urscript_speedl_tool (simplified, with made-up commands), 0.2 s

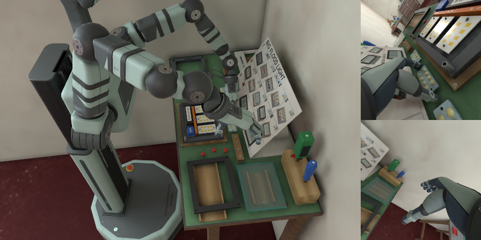R 93 645 478, 0 100 0, 100 0 -10, 81, tips 13 -10 103, 18 89 104, 3 90 105, -11 90 102. L 134 1078 953, -1 100 -2, -8 2 100, 80, tips 12 7 104, 20 -85 106, 6 -85 105, -8 -34 55. Base. Camera 1869, -6 77 64, 100 8 0

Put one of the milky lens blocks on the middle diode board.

right: speedl(in_tool([0.000, 0.000, 0.000, 0.00, 0.00, 0.00]), a=5)
right: rq_move(0)
right: set_thumb([0.000, 0.000, 0.000])
right: set_index([0.000, 0.000, 0.000])
right: set_middle([0.000, 0.000, 0.000])
right: set_ring([0.000, 0.000, 0.000])
left: speedl(in_tool([0.003, 0.000, 0.005, 0.00, 0.00, 0.00]), a=5)
left: rq_move(3)
left: set_thumb([0.000, 0.000, 0.000])
left: set_index([0.000, 0.000, 0.000])
left: set_middle([0.000, 0.000, 0.000])
left: set_ring([0.000, 0.000, 0.000])
set_base([0.000, 0.000, 0.00])
